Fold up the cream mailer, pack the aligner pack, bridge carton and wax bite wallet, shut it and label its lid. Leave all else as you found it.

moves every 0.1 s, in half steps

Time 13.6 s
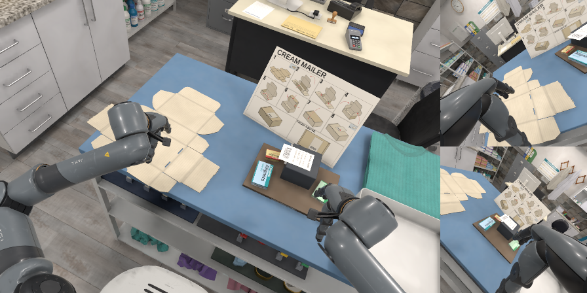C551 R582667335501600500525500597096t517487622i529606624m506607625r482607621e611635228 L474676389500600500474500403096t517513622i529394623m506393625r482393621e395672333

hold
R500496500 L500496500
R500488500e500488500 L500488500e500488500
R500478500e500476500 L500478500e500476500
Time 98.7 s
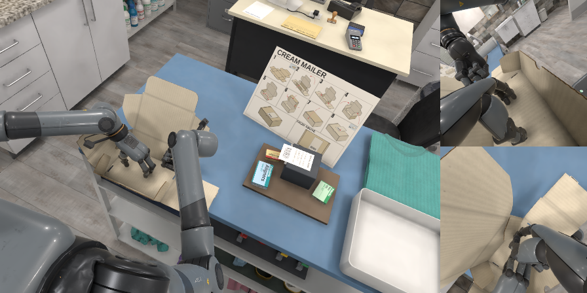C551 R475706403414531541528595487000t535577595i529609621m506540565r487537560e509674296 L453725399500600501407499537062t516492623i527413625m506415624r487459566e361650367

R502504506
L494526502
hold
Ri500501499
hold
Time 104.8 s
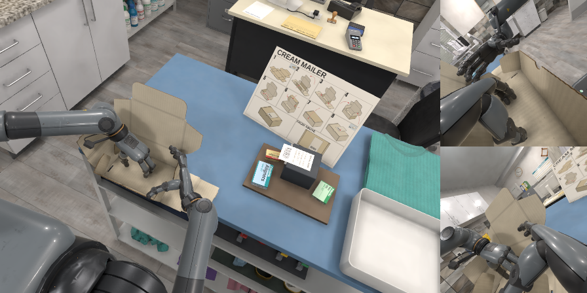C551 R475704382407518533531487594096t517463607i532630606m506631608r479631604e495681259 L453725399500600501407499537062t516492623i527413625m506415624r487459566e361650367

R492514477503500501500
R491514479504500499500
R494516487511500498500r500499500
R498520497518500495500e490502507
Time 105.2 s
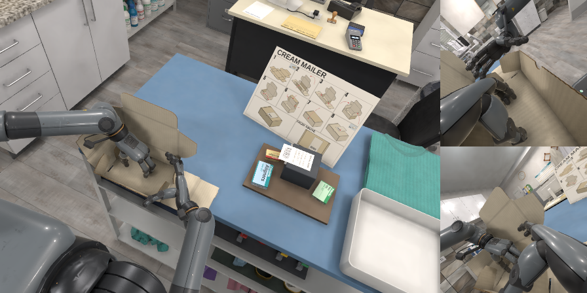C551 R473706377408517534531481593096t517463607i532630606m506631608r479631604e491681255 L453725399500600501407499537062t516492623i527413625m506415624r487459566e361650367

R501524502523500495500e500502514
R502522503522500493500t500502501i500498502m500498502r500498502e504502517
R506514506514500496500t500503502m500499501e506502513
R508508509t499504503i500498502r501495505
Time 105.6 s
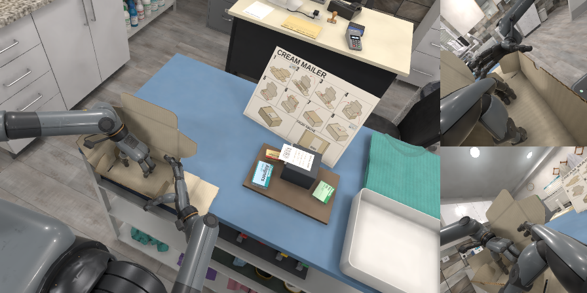C551 R473710376408516537530465589096t517464607i532628607m506630609r480629605e492682258 L453725399500600501407499537062t516492623i527413625m506415624r487459566e361650367

R508504512
R509502513t500504503i500498502m500498501r501495504
R509502513
R509504513t500503502i500497502m500497502r500497503
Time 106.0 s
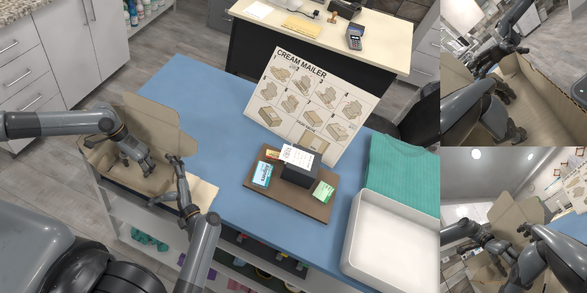C551 R474710378408516537529465589096t517467610i531627609m506629609r480625609e493682260 L453725399500600501407499537062t516492623i527413624m506415624r487459566e361650367

R509504513t500503502i500497502r500497502
R509504513t500503502m500498502r500497502
R509504513498500501500t500503502m500498502
R509504513t500503502i500498502r500498502
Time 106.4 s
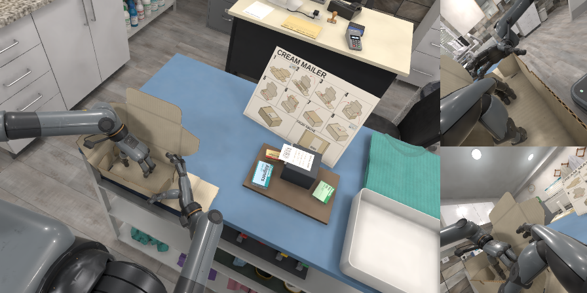C551 R476709379408516537529464589096t517470611i531623611m506626611r480621611e493682261 L453725399500600501407499537062t516492623i527413625m506415624r487459566e361650367

Rm500498501
R504506507t500503501i500498501
Rt500503502i500498501m500498502r500498501
Rm500499501
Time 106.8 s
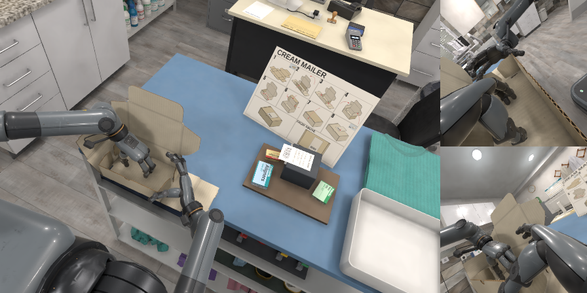C551 R476709380409516537529463588096t517473613i531621613m506624613r481621613e493682262 L453725399500600501407499537062t516492623i527413625m506415624r487459566e361650367

hold
Rr500498501 L494522502
L494498502t500502500i500499500m500497500
L492466503t500503500i500498500m500496500r500500501
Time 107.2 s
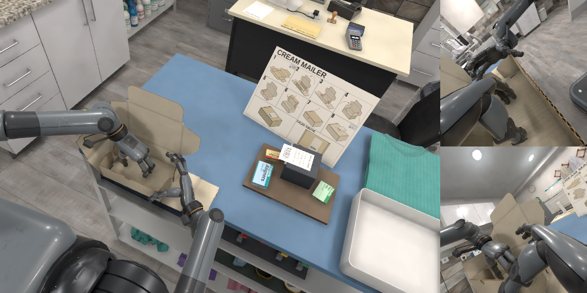C551 R477709380409516537529463588096t517474614i531620614m506623614r481619613e493682262 L452724398498600500407498536064t516493623i527412625m506413624r487459566e360650367

L492428506t500504500i500498500m500496500
L486406504
L479404504501498497500e459456510
Rm500499500 L474406508503498493500
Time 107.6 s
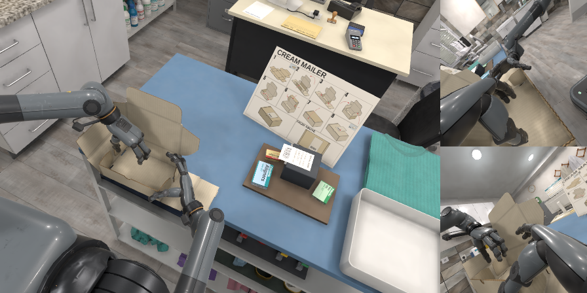C551 R477709380409516537529464588096t517474614i531620614m506623614r481619613e494682262 L450706400499600502407498536070t516496623i527410625m506410624r487459567e352642369

R501506502t500502502i500499501 L462410511503494483500
Rt500501500 L451420513504488473500t500499500i500501500m500501500
L443438516507488471500
Rt500500501m500500501r500499501 L438456519507488471500t500497500i500503500m500503500
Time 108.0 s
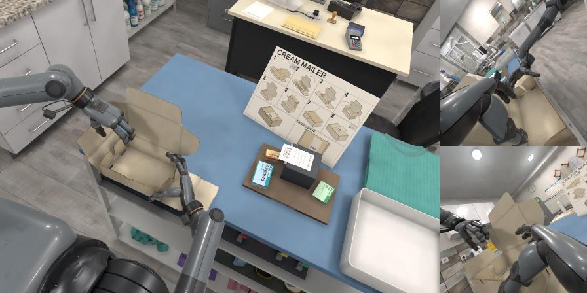C551 R477709380409516537529464588096t517474614i531619614m506622614r481619613e494682262 L439687403518598508405515529068t516496623i527411625m506411624r487459567e336636363

L436478523506490472500t501496500i500502500m500502500
Rt499501501r500501500 L436496526505490475500t501488500i500505500m500505500r500500498
Rt499503501i500498501m500498501 L434506527505490478500t500496500r500501500
R503506501t500505503i500496502m500497502 L433508525505492478500t500492500i500505500m500505500r500500499
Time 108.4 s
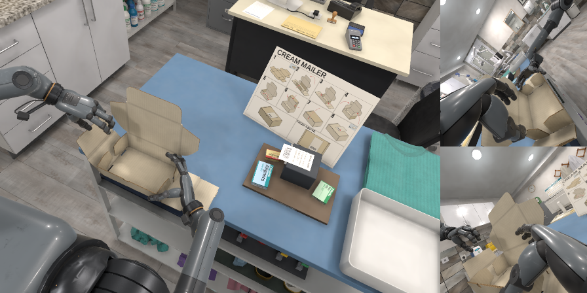C551 R477709381409516537529464588096t517476616i531619615m506622615r481620613e494682262 L426685407533593514407529523056t517487624i527416625m506415624r487460566e323634352

Rt500506503i500496502m500496502 L433508525505492478500t499500500i500502500m500502500r500500501e467504454
R501506502t500502501i500499501m500498501r501494503 L434510527506490477500t500498500i500504500m500505500
Rt500505501i500495504m500494504r501492505 L433520530507490474500t500494500i500504500r500500499
Rt500506501r501489506 L433532530506490472500t500499500i500502500m500501500r500500501
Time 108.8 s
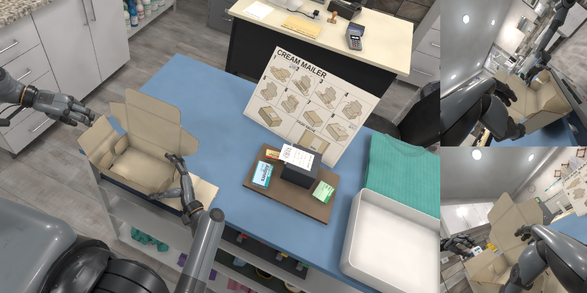C551 R477709380409516537529463588096t517481619i530614618m506616618r481615616e494682262 L410688414550584522414547518046t517483624i527421625m506420624r487460566e318638341

Ri500495503 L433550532505488468500t500496500i500502500m500502500r500500501
Rt500505501i500497501m500498501 L431564534507486464500t500503500i500501500m500501500r500500501
Rt500501501 L431572534509486463500m500501500e543576474
R501504502t500499500i500501500 L437570532508488466500e549562494
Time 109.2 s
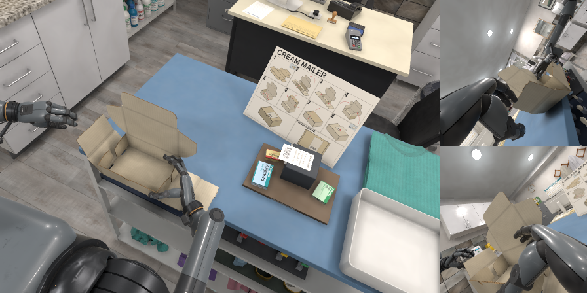C551 R477709381409516537529464588096t517485620i530610620m506613620r482610619e494682262 L395701421568566533428568513047t517485624i526421625m506421624r487460567e323654332

Rt500497499m500501500r500499501 L464544519505494478500
Rm500500501r500498501 L492516506500498493500
Rr500498501 Li500499500
Rt500497499i500502499m500502499r500501500
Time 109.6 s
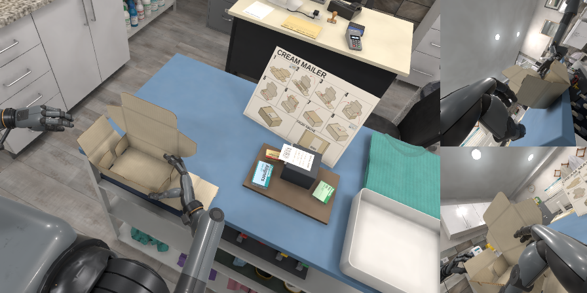C551 R477709381409516537529464588096t517482619i530612620m506614621r482609620e494682262 L392704422571561535432572513048t517485624i526421625m506421624r487460567e328659333

Rt500493497i501506496m500506496r499510493
hold
Rt500495498
Ri500502499 L500500500
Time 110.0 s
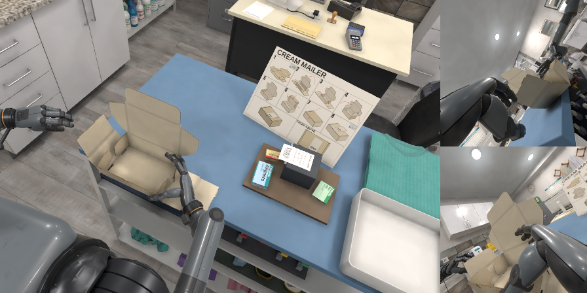C551 R477709381408516537529464589096t517476616i530618616m506619617r481619613e494682262 L392705422571561535432572513048t517485624i526421625m506421624r487460567e328659333

Rr500501500
hold
hold
L523506495
L544512487
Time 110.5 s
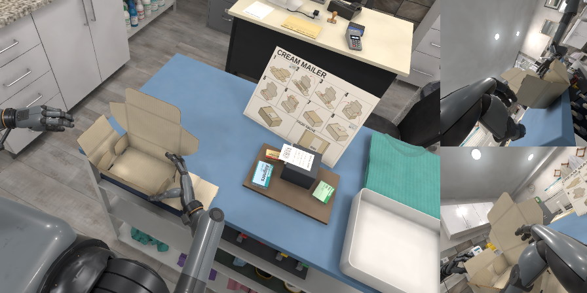C551 R477709381409516537529464589096t517475616i530618616m506620617r481620613e494682262 L394705421571561535432572513048t517485624i526421625m506421624r487460567e328659332

L551514486500502500500
L551510486
L549500484501500502500
L546490482501500504500e492496491
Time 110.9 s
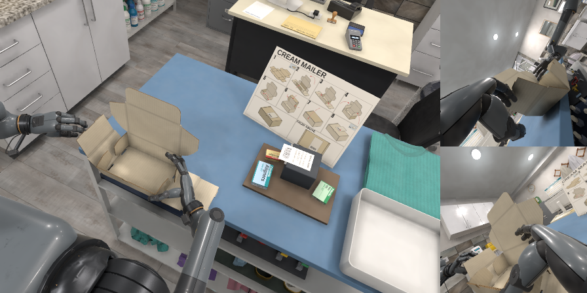C551 R477709381408516537529464589096t517475616i530618616m506620617r481620613e494682262 L404707419571561534432572513048t517485624i526421625m506421624r487460567e330662331

Rt500506503i499494504m500494504r501490506 L546484479501500504500e487490494
Rt500500501i500499500m500501500r501495503 L546480479501500504500
Rt500506502i499495503m500495503r501492505 L546480479501500504500
Rt500504501 L541482482501500504500
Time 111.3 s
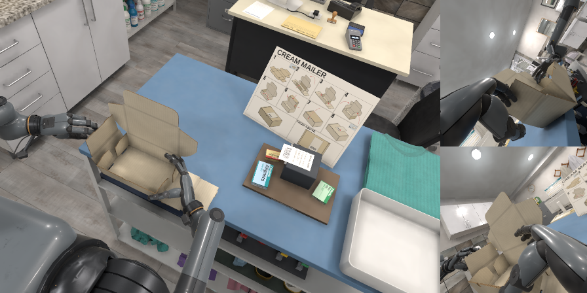C551 R477709381408516537529464588096t517478618i530615618m506618619r481614617e494682262 L415703414569564535429569514048t517485624i526421625m506421624r487460567e327660329

Rt500497498i500499500m500499500r500499501 L526490488
R503504501498500501500t500497499i500499500m500501499r500498501
R504504502i500501499r500499500 L502500499
R504504502498500501500t500504501i500499501m500498502r500501499
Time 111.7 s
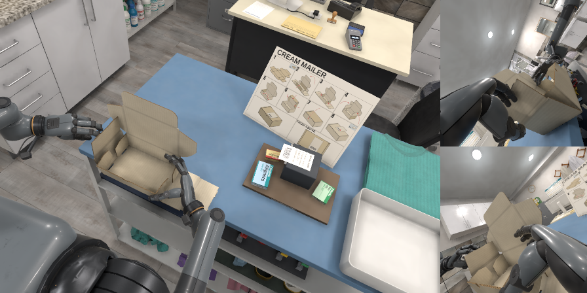C551 R477709381409516537529463588096t517477617i530613619m506616619r482612618e494682262 L418701412568564535428568514048t517485624i526421625m506421624r487460567e327660329

R504504502t500507503i500498501m500498501r500499501
R506504501500500500500t500518506i500492503m500495501
Rt500530507i499485504m500492501
R504504502499500503500t500524505i500489503
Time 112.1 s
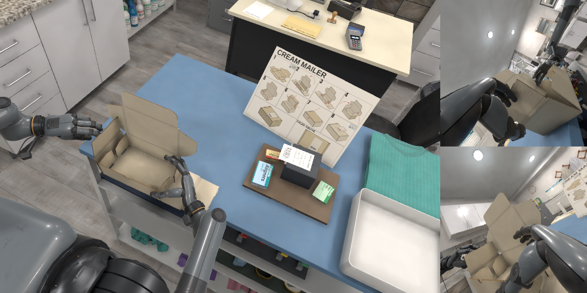C551 R478709381409517537529462588096t517492622i529605622m506610621r481612619e494682263 L418701412568564535428568514048t517485624i526421625m506421624r487460567e327660329

Rt500517502i500491503m500493503r500496502
R501502502498500501500t500508501i500494504m500492504r501490502
Rt500499501i500498503m500495504r501488502
Rt500496501m500496502r501488502
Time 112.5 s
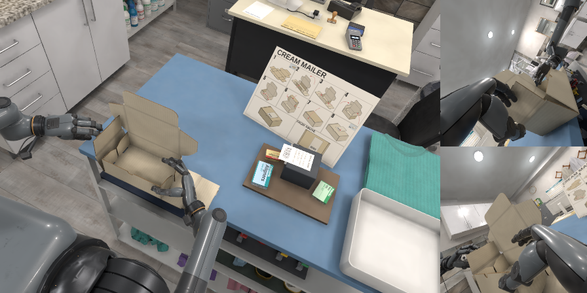C551 R478709381409516537529462588078t517504625i528597626m506602625r482606620e494682263 L418701412568564535428568514048t517485624i526421625m506421624r487460567e327660329

Rt500493500i500502500m500499500
Rt500498500i500498499m500496499r501491501
Rt500498499i500499499r501491500 L503500501
Rt500498500i500501499m500499500 L519500500498506504500
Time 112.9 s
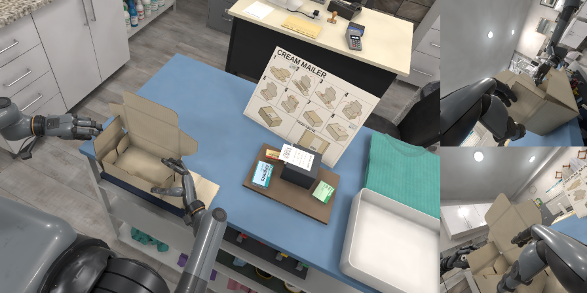C551 R478709381409516537529461588080t517499625i528593627m506598624r483598620e494682263 L418701412568564535428568514048t517485624i526421625m506421624r487460567e327660329

Rt500497499i501504498 L536502496497512507500
R503504501t500498500i501505498 L543504496498514508500
Rt500499500i501505498 L544506495497514509500e514490539
Ri501505498r500498501 L543508493499514513500e510486541
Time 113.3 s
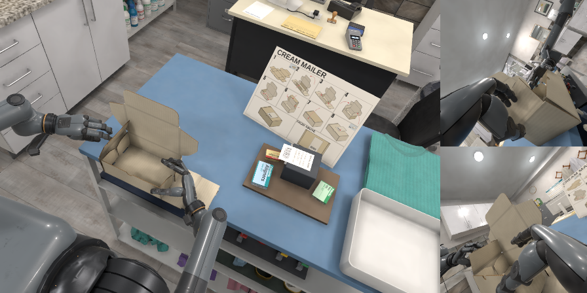C551 R478709381409516537529461588085t517494624i528593627m506598625r483595620e494682263 L427702411568569526426565520048t517485624i526421625m506421624r487460567e330659337

Ri501505498 L539512491498512516500e511486538
Ri501505498 L538514489499512517500e514486536
Rt499500500 L536516489499512517500
L522510493501508512500
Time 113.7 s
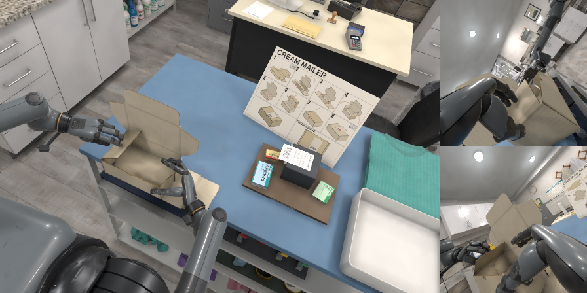C551 R478709381409516537529461588085t517494624i528594627m506598625r483596621e494682263 L435705408561577520421556526048t517485624i526422624m506421624r487460567e333656344

L509504499
hold
hold
L506508498503504515500t500501500i500497500m500499500
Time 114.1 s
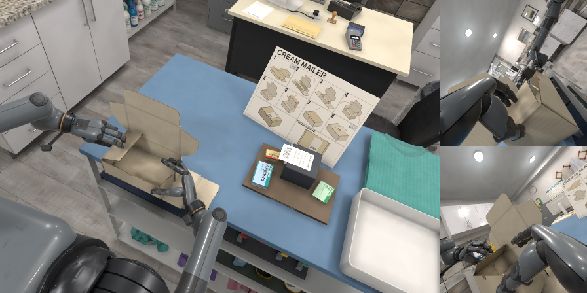C551 R478709381409516537529461588086t516494624i528594627m506598625r483596621e494682263 L436705408560578519421554528048t517485624i526422625m506421624r487460567e333655345

L513516498507508529500i500496500m500498500
Ri500504498 L516520499509508535500
Ri500504498 L515520497510508537500t500499500i500499500m500500501
Ri500504498 L511522498511506536500t500499500i500502500m500501500
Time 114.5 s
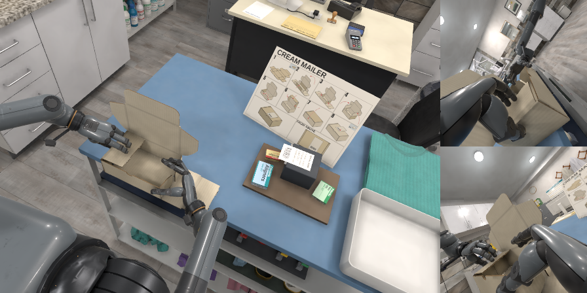C551 R478709381409516537529461588086t516494624i528594627m506598625r483596621e494682263 L438709408541589521412532536051t517486624i527418624m506419625r487460567e334649353

Ri500504498 L508522497513502534500t500495500m500502500
Ri501504498 L506522498514500536500t501486499i500506500m500505499r500500497
Ri501505498 L506524498516500535500t501485498i500506500m500506499
L506526498516500535500t501492499i500504500m500502499r500500497
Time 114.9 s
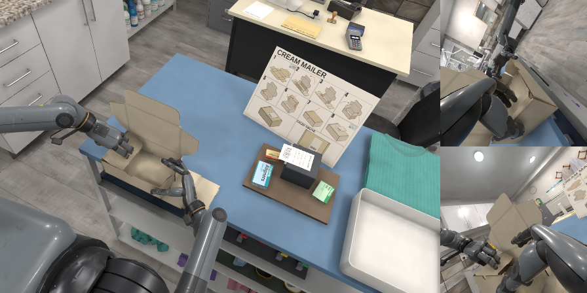C551 R478709381409516537529461588086t516494624i528594627m506598625r483595621e494682263 L438714408517594530408504539041t516481623i526422624m506424624r487460565e338644359

R500504500 L506526498514498532500t501490498i499507499m500504499r500500497
R501502502i500504498 L506516501509498521500t501492499i499508499m500504500
Ri500504498 L503506501t501491499m500505500r500499498
Rt501491496i502516494m500513497r498518497 Lm500504500r500500497
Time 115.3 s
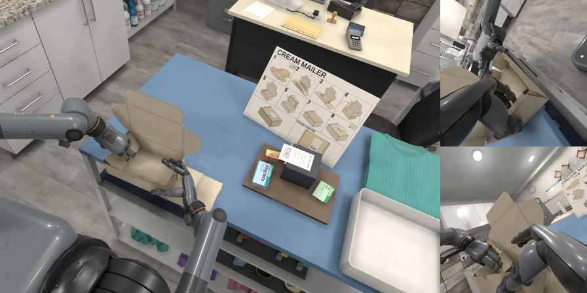C551 R478710381409516537529462588086t516494624i528594627m506598625r483594621e494682263 L438717408502593536408487538030t517475623i526427624m506429623r487459562e341645362

Rt501495498i500504498m500500499r500503500 Lt500494499r500500497
Rt501491496i501513495m500510498r499514498 Lt500498500i500503500m500500501r500499497
Rt500494498i501510496 Lt500501501i500501501m500499501
Rt500495498i501513495r499511497 L500502500t500499500i500503500r500499501
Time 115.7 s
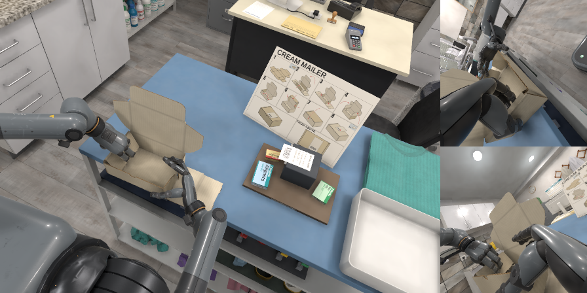C551 R478710381409516537529462588096t517486621i529602625m506607623r482606620e494682263 L438717408502593536408488538028t516474623i526428624m506431624r487458558e341645362

Rr499506498 L495502503499500498500t501492498i500506499m500503499
L492502506t501486496i500508498m500506498r500499500
R498502501 L492504506499500498500m500505498r500500498
L493502504t501489498i499508499m500505499r500500498
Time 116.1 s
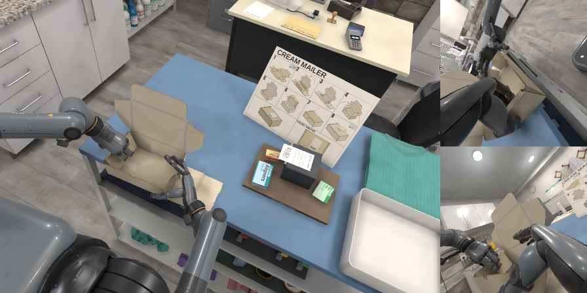C551 R478710381409516537529462588096t517483619i529608622m506611622r481615618e494682263 L437718408503593535408489538019t516468621i525432624m506434623r487457558e340645361

Rr500499500 Lt501490498i499508499m500505499
Rr500498500 L500500500499502498500t501488497i499510498m500507498
Rr500498500 L498500501499500496500t502486495i499510497m500507497r500499499
Rr500498501 L499500503498500494500
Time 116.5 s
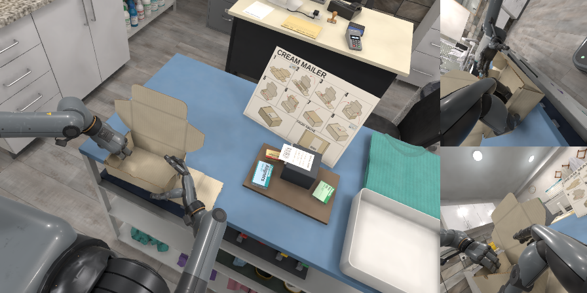C551 R478710381409516537529462588096t517483619i529609622m506611622r481613618e494682263 L436718409505594535408491538010t516463621i525436623m506438622r486457557e340644361

Rr500498501 L498500501498500494500t502485495i499511497m500508497
L498500501497500495500t502487496
Rr500498501 L498500501t502487496m500509497
Lt502486496i499511497m500510497
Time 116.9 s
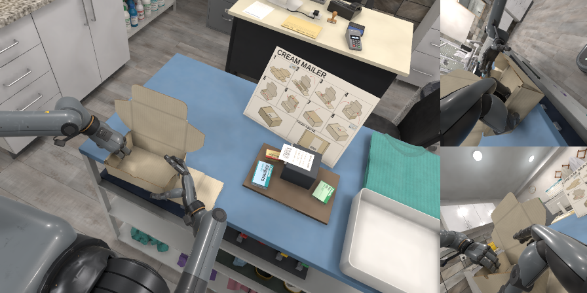C551 R478710381409516537529462588096t517483619i529609622m506611622r482612619e494682263 L436718409508594533408495538007t516461621i525438624m506439622r486457556e339644360

Lt502486495
Rr500499500 Lt502485495i499511496m500510496
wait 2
Lt503484494i499511496m500511495
hold
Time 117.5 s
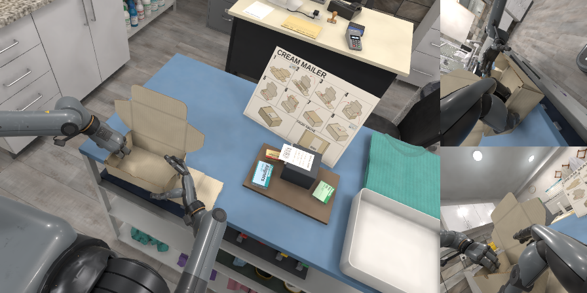C551 R478710381409516537529462588096t517483619i529609622m506611622r482611619e494682263 L436718409508594533408495538006t516461622i525439624m506440623r486457556e339644360

L499500498
Rr500501500
hold
hold
L500508500
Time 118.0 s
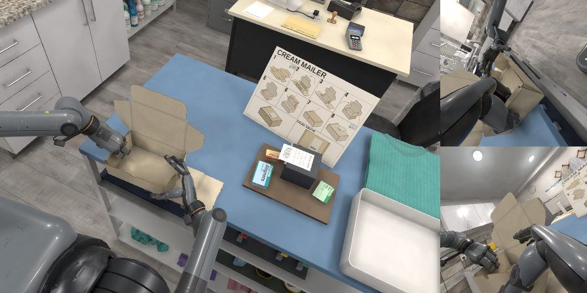C551 R478710381409516537529462588096t517483619i529609622m506611622r482612619e494682263 L436718409508594533408495538006t516462622i525439624m506440623r486457556e339644360

L498514501
L497520499t503482493i499511496m500511495
L497526499t503479491i499513495m500513494
Lt504475489i499514495m500514494
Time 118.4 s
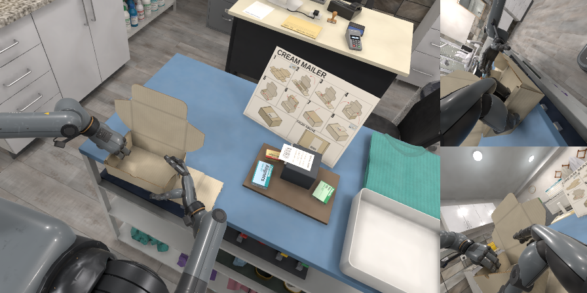C551 R478710381409516537529462588096t517483619i529609622m506611622r482612619e494682263 L436718409509593534408495538005t515462622i525441623m506442622r486457556e339645360

Lt506471486m500512495
R502502503
hold
L498524501t505474488i499512496m500511496
L498528501t504480492i499508497m500507497
L497532499t504485494i500506498m500505498
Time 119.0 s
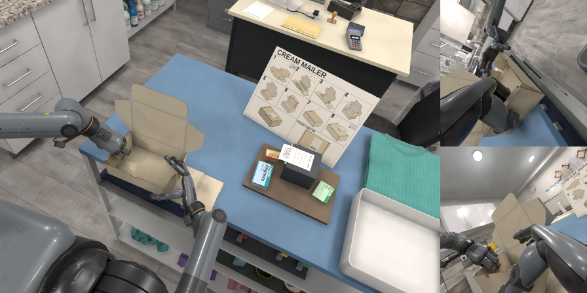C551 R478710380409516537529462588096t517483619i529609622m506611622r482612619e494682263 L436718409509593534408495538004t515462622i525441623m506442622r486457556e339645360

L496534501t503488496i500504499m500504499
L498532501t503490497i500504499m500503499
Lt503491498i500503500m500502500
L496528501497500502500t502492498i500502500
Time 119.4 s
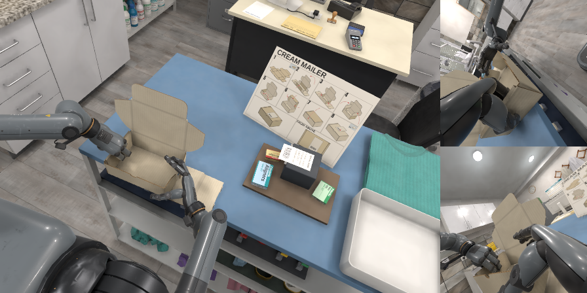C551 R478710380409516537529462588096t517483619i529609622m506611622r482612619e494682263 L436720409509593535408495538006t516464622i525441623m506441622r486457555e340646360

Lt502492498m500501500
R500502507 L494526502t502493498
Li500501499
hold
Lt501493498
Li500501500
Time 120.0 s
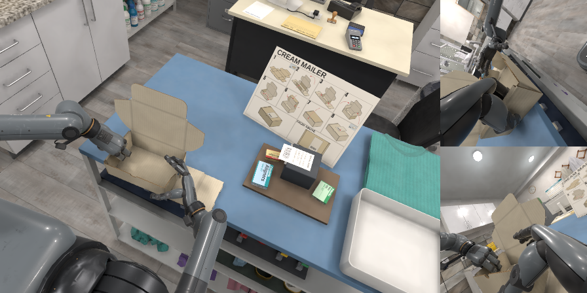C551 R478709381409516537529462588096t517483619i529609622m506611622r482612619e494682263 L436720409509593536408495539007t516464623i525440624m506441623r486457555e340646360

R501502504 Lt501495499m500501500r500500501
L493524500t500498500m500501500
L493520500t500501500i500499500m500499500r500500501
L493518500t500501500
L494514502t500502500i500497500m500497500
